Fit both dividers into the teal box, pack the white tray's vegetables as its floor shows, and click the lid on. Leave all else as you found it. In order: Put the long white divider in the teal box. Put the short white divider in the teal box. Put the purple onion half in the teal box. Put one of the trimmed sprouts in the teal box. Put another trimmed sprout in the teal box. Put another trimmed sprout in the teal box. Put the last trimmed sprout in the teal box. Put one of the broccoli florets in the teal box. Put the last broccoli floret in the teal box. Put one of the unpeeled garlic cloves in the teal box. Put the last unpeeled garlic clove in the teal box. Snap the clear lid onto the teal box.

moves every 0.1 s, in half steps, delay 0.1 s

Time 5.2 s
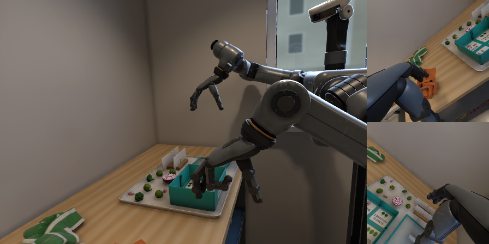C511 R519527477499600500406499535096t517487622i529606623m506607625r482607621e585493547 L517561357500600501594500465096t517513622i529394623m506393625r487460569e616556337

R500480500 L496502519t500493502i499507501m500507500r500500499
R500454500 L490506545t500488502i499511501m500512500
R500430502 L484508571500500502500t500486502i499514501m500512500
R500416502 L478510591t500490500i499513500m500512500
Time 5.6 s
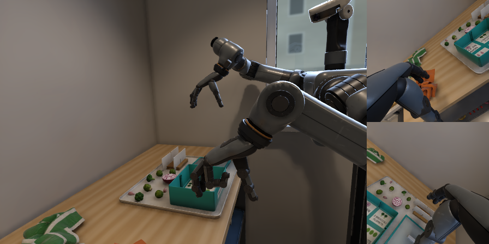C511 R519523477499600499406499535096t517487622i529606623m506607625r482607621e585491546 L516561362500600501594500465091t517508623i528401625m506400625r487460567e615556336

R500410500 L476510602500502502500t500494500i499512500m500512500
R500412500 L476512602i499511500m500512500
R500414500 L476512602503500503500t500497498i499512500m500512500
R500412498 L476512602503500503500t500492499i499512500m500512500
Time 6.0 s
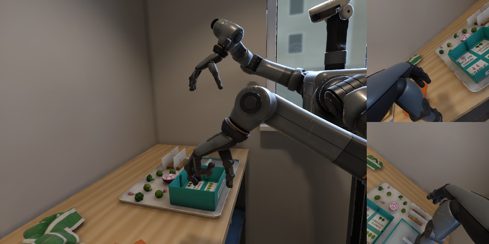C511 R519504477499600499406500535096t517487622i529606623m506607625r482607621e586483543 L511564383500600500593500464065t517497624i527417625m506415625r487460567e605554335

R500424500 L476512602t500489500i499512500m500512500
R500440500e514460480 L476512602503502503500t500488500i499505500m500512500
R500464500e514468489 L474512602t500489500i499506500m500505500
L474510602t500489500m500505500e410490529
